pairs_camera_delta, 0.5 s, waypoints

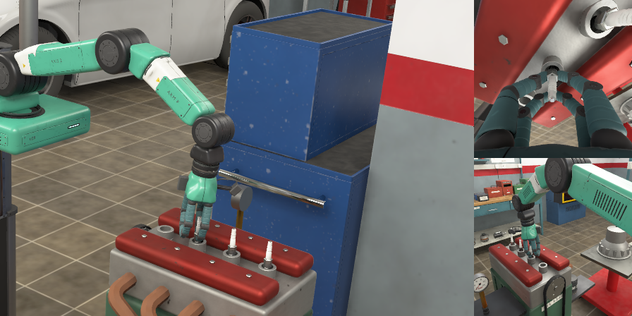R -105 172 1808, -21 92 32, 16 35 -92, 8, tips 18 -12 146, 18 12 146, -18 4 145, -18 -4 145. Camera 1754, 9 -94 -34

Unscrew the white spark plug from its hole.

position x=+11 y=+4 z=-13 rotation rx=+5.3 ry=-56.4 rz=-20.6 grip=-8 thumb thumb_x=+0 thumb_y=+33 thumb_z=-21 index index_x=+0 index_y=-46 index_z=-36 middle middle_x=+0 middle_y=-41 middle_z=-35 ring ring_x=+0 ring_y=+41 ring_z=-35
